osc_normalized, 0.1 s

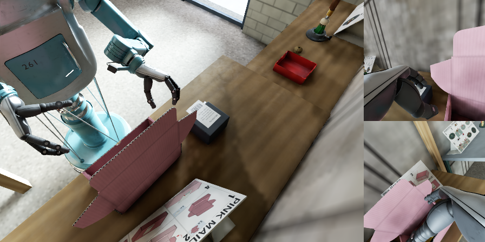R 485 -96 1075, 59 72 -36, 59 -69 -42, 96, tips 15 -12 123, 21 106 124, 4 106 125. L 551 173 965, 56 -31 -77, -69 -69 -23, 56, tips 15 -11 124, 21 -82 126, 4 -82 126. Base. Camera 880 -97 1516, -36 39 -85, 75 67 -1

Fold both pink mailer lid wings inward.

[0.069, -0.060, -0.013, -0.035, -0.021, 0.069, -1.00, 0.000, 0.022, 0.003, 0.000, -0.022, 0.003, 0.000, -0.025, 0.000, 0.042, 0.025, 0.031, -0.028, 0.007, -0.062, -0.03, 0.000, -0.025, 0.000, 0.000, 0.022, 0.000, 0.000, 0.025, 0.000, 0.000, 0.000, 0.000]
